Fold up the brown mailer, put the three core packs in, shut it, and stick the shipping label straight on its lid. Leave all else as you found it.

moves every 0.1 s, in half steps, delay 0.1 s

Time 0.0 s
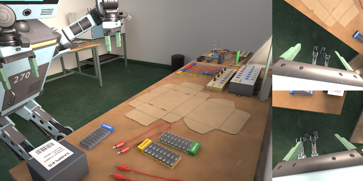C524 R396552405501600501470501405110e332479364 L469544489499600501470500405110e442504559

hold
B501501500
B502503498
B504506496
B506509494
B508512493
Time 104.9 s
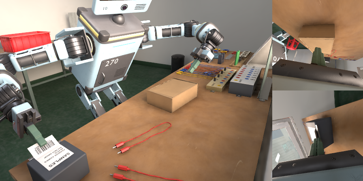C524 R426586359569550448460587530000e345549451 L566579486439574472541500409000e589532578

R501480499
R504464496
R510450492e505492488
R515444489e505496488
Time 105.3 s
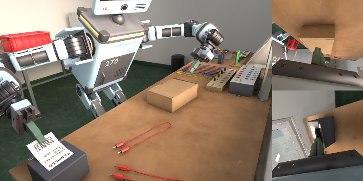C524 R426582359569550448460586530000e345548450 L566579486439574472541500409000e589532578

R518442486
R515444486
R510466492
hold
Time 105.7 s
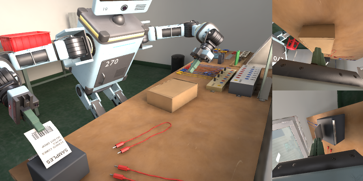C524 R429571357569550448460586530000e346547447 L566579486439574472541500409000e589533578

hold
hold
R533500527500502500500
R567500555500504500500e501492499
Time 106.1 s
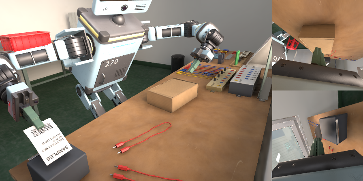C524 R430569356569550448460586530000e347546446 L566579486439574472541500409000e589533578

R583500569e505494491
R584498568499504499500e509490484
R586502566500504500500e520494472
R590496565e529496459
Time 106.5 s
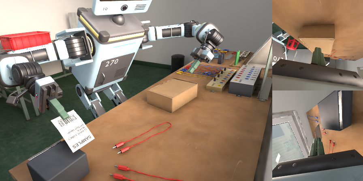C524 R446569369568550446460586531000e347544445 L566579486439574472541500409000e589533578

R594496560499504499500e540494447
R595500559
R597498557500504500500
R595498556500504500500
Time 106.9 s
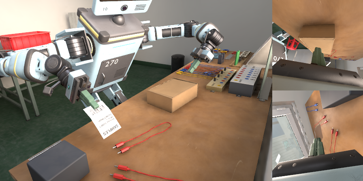C524 R466569383567550445461586531000e356543433 L566579486439574472541500409000e589533578

R595500559
R591500563500502497500
R588498566499504499500e611470433
R586498569e623468441
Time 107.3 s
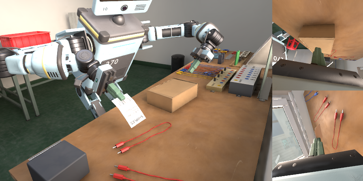C524 R487569396566550444461586532000e374537418 L566579486439574472541500409000e589533578

R583498572500502500500e629470452
R579500577501502499500e634478465
R571498583500502500500e639480477
R566500589500502500500e641484490
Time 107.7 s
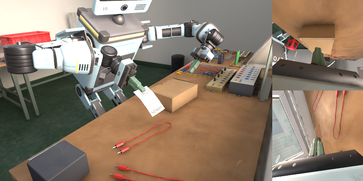C524 R505569411565550442462587533000e402531407 L566579486439574472541500409000e589533578

R564500590500502500500e643488502
R561500587500502500500e641490517
R548498575500502500500
R533500559
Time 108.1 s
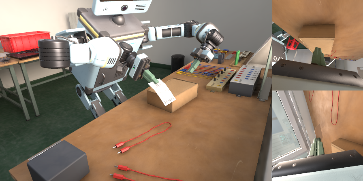C524 R517569428563550441463586534000e432528407 L566579486439574472541500409000e589533578

R524500551500502500500
R524500551e568492523
R525500552e568472535
R525500552e566456540
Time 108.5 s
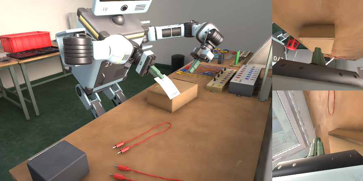C524 R525569443562551441463586535000e449528412 L566579486439574472541500409000e589533578

R524498551499502499500e566446549
R524500551e562444553
R524500551e557444559
R525500552e553462555
